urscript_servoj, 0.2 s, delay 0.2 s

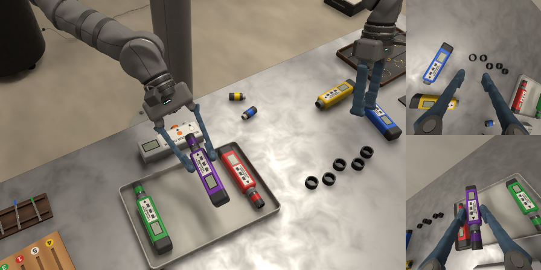R joints 68 14 -76 64 56 -44 -116, 794 28 911, 69 41 -60, 25 -91 -33, 34. L joints 88 58 -100 81 99 -63 -100, 677 432 908, 43 -5 -90, 55 -78 30, 44. Camera 1248 -18 1566, -62 7 -78, 11 99 0
servoj([1.1826, 0.2441, -1.3235, 1.1162, 0.9830, -0.7724, -2.0244]) # right
rq_move(186) # right
servoj([1.5273, 1.0206, -1.7413, 1.4051, 1.7326, -1.0969, -1.7386]) # left
rq_move(164) # left

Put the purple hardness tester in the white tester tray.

servoj([1.1720, 0.3184, -1.3977, 1.1170, 0.7767, -0.7088, -2.1446]) # right
rq_move(255) # right
servoj([1.4768, 0.8381, -1.7218, 0.8794, 1.9985, -1.3564, -2.4077]) # left
